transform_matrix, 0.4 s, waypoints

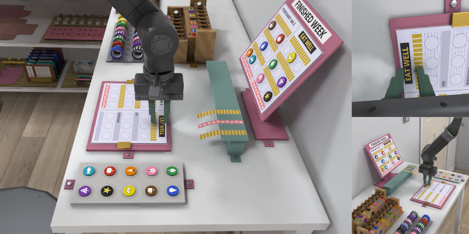R 576 -32 32, 3 0 -100, -99 14 -3, 22. Camera 482 -629 564, 17 73 -66, 98 -18 5
matrix: -0.141 -0.990 0.026 0.576 -0.990 0.141 0.002 -0.032 -0.006 -0.026 -1.000 0.032; gripper: 0.022

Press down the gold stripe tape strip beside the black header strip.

matrix: -0.142 -0.990 0.027 0.575 -0.990 0.142 0.001 -0.043 -0.005 -0.026 -1.000 0.020
